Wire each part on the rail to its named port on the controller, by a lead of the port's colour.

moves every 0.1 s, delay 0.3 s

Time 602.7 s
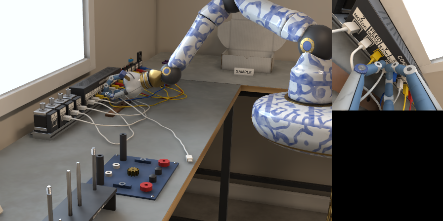C518 R449619667409533526512461591003t500487646i501501640m489511645e556535660

hold
R495500502
hold
hold
hold
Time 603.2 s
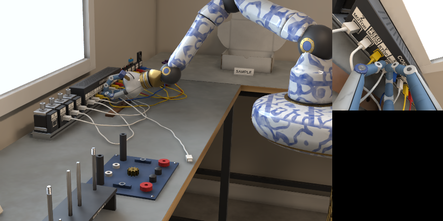C518 R449619667410533526512461591003t500487646i501501640m490511645e556535660

R494503503
R492504503
R492502503
R492500503
R492502503
R492504503
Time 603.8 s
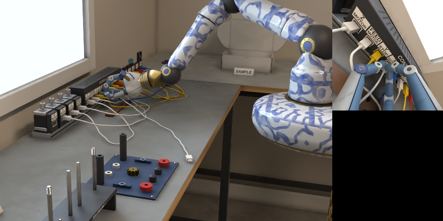C518 R449620667409533527512461591004t500487646i501501640m490511645e556536660

R492503503
R492501503500500500500
R494500503498500495500
R497499502497500489500
R498499502496500485500
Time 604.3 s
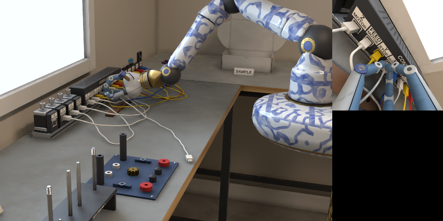C518 R449620667409533527513461591004t500487646i501501640m490511645e555536660

R499499501496500485500
R500499501497500490500
hold
hold
hold
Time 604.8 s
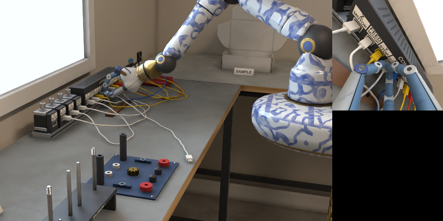C518 R449619667418552524505465593004t500487646i502501640m490511646e555526653

R500500500t500508496i497498498m508492495
R499499500t500501500i499500500m501500500
Rt500499500i501501500m499500500
Rt500498500i502501500m499500500
R501499500t500498499i503502500m498500499
R502499500t500498499i503502500m498501499
R504499499t500495500i509505503m494501500
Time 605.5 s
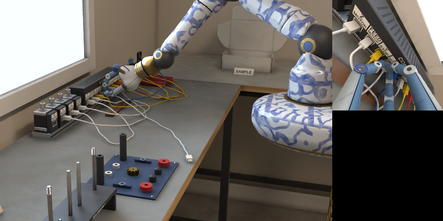C518 R449619667419554524504465594006t500486647i501501640m489512646e554525653

R506497499t500495500i511506505m494500501
R510493497i511506505m496498501
R513487496501500499500t500499500
R516483495502498497500i505503502
R517480495504497496500
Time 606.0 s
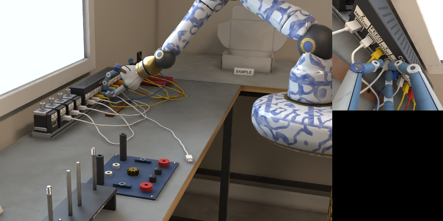C518 R450619667419554524504465594019t500480646i510506643m484513646e555524653

R513483497504497496500
R508488497504497496500
R504495499
hold
hold
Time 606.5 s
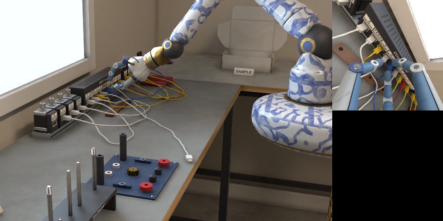C518 R458610665421556524500461592026t500479646i518510646m482511646e560514649

hold
hold
R503499496501497502500
R507499490501493505500
R512499482501489508500
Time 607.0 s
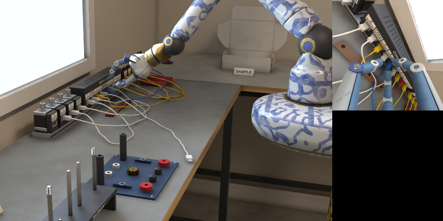C518 R459609665422557523497459591026t500479646i518510646m482511646e561511647

R515499477501485508500e522513533
R514499478501486507500
R512499482500488506500
R510500483500489505500
R510500484500489504500
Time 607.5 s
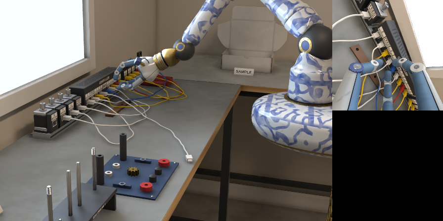C518 R463608656414549511486456589026t500479646i518510646m482511646e567514656

R510500484499489504500
R510500485499490504500
R510500485499490504500
R510501484500489504500
R513501479499486505500
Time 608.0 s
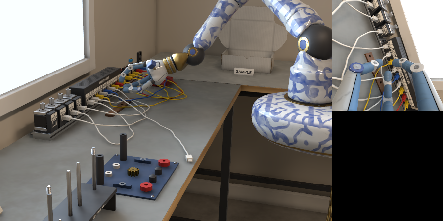C518 R468608647409542494474455585026t500479646i518510646m482511646e575520666

R517501472498482505500
R519500469498480505500
R519500469498479504500
R518499470498480502500e531548523
R517499473499481502500e514524510
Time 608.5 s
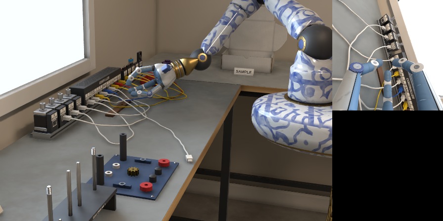C518 R476608633411533468455453576026t500479646i518510646m482511646e587533678

R516500471500481501500e491491495
R517502468500480500500
R517501467500479499500
R518500467500479499500
R518500467501479498500
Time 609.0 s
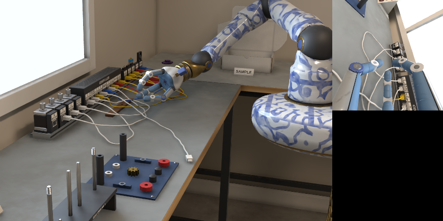C518 R484608619424530443436452560026t500479646i518510646m482511646e593542682

R517501468502480498500
R517502467503480498500
R517503466503480498500e474490481
R515504470503483498500
R512505476503487498500
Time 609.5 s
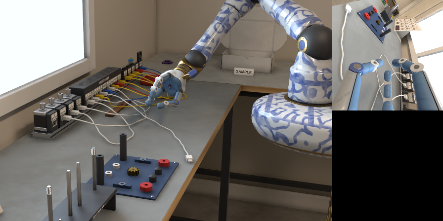C518 R494608601450533420418453532026t500479646i518510646m482511646e578528672

R511505479504489499500
R510504480504490499500
R510505480504490499500
R510505480504490499500
R510505480504490499500
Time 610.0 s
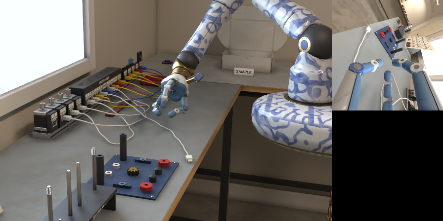C518 R501611587473539412412454507026t500479646i518510646m482511646e567524664

R510506480504490499500e488499487
R510506480504490500500e488499487
R510506480504490500500e487498484
R510506480505490500500e486496482
R511507480505490500500e486497481
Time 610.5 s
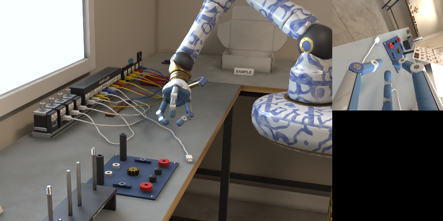C518 R507614576490546412411456488026t500479646i518510646m482511646e560522657

R511510478506488500500e481495471
R510514477507486500500e478496463
R506514482506487501500e480499467
R503511490503490501500e486502477
R502506497501495500500
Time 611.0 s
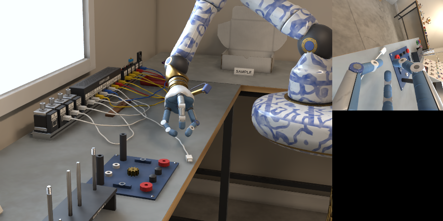C518 R513619566507554416416458466026t500479646i518510646m482511646e552521647

R501502499501498500500
hold
hold
hold
R502501494500502500500
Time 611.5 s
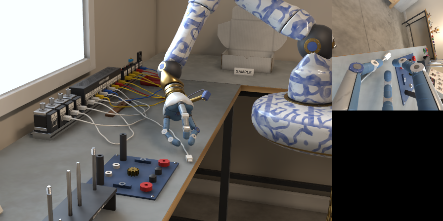C518 R514623562517557420421459454026t500479646i518510646m482511646e546521636

R504502488500504500500
R506504481500506500500
R507506479500507500500
R506509483500505500500
R504510490500503500500
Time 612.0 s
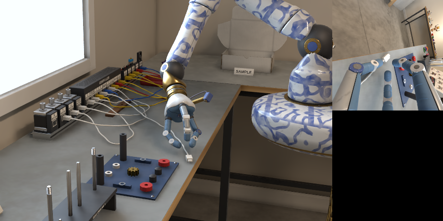C518 R515624558514558419419459457026t500479646i518510646m482511646e546521636

R502510496
R501507498
R500504499
hold
hold
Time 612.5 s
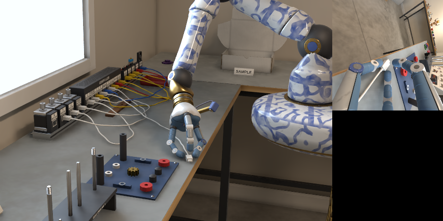C518 R517628552508557419417459463026t500479646i518510646m482511646e544525637

R499502500t500503501i496498500m503497500
R499503500
R499503500m503497500
R500503500t500501499i497498498m503497498
Rt500503498i494496496m507495496
R499502500t500505497i491495495m509492494
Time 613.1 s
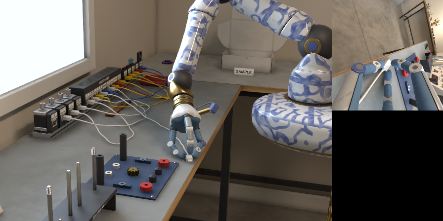C518 R517629552508557418417459463018t500484646i515509646m485510646e543526636

R498499500m508493495e501501503
R499494500m507492496
R500486500t500504499i500500501m505493498
R500480500t500501500i504502503m501495499
R500478500i506503503m499496500
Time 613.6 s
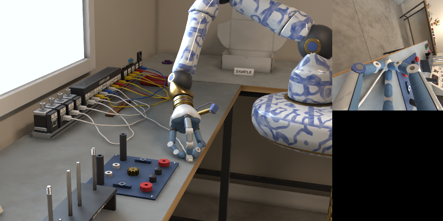C518 R517629552508558419417459463009t500485645i506504642m488510645e543526637

R500480500m500496499
R500487500i502501501
Rt500503499m503496498
hold
hold
